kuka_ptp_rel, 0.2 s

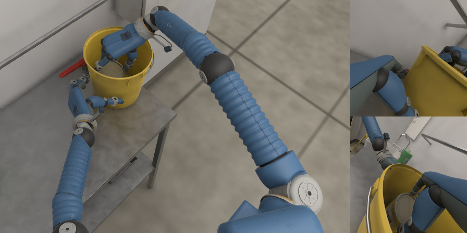R joints 108 17 -18 41 -115 71 66, 888 -424 165, 18 13 -97, 40 89 19, 73, tips 27 8 198, 26 143 200, 11 72 102, -19 68 91. L joints 74 -7 81 44 21 8 -42, 875 -352 103, 6 -90 -43, -100 -7 0, 154, tips 26 18 196, 37 -168 198, 7 -168 200, -22 -169 194. Torso joints 316. Camera 161 358 1480, 24 -50 -83, -77 -62 15

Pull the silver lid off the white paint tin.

R: PTP_REL {A1 -0.23, A2 0.14, A3 0.15, A4 -0.14, A5 0.22, A6 0.00, A7 -0.34}
R: GRIP(58.1)
L: PTP_REL {A1 0.03, A2 -0.11, A3 -0.20, A4 -0.25, A5 0.17, A6 -0.16, A7 0.05}
